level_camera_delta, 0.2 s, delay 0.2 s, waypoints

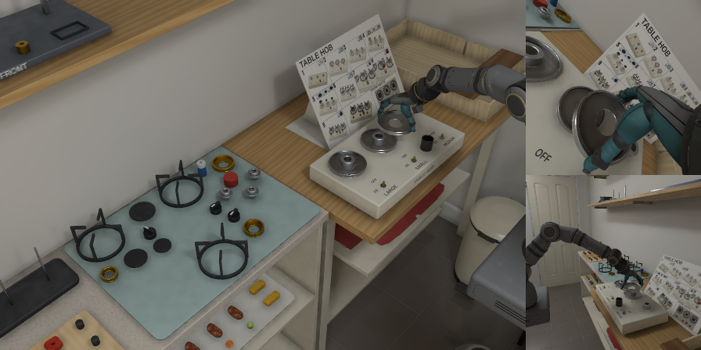R 364 1024 1378, -1 100 1, -69 -1 72, 81, tips 12 -21 98, 18 96 100, 4 96 102. Base. Camera 1159, -2 66 75, 100 3 0

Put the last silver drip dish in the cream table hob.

R499500500t499505502i500492503m500493501 B492433499
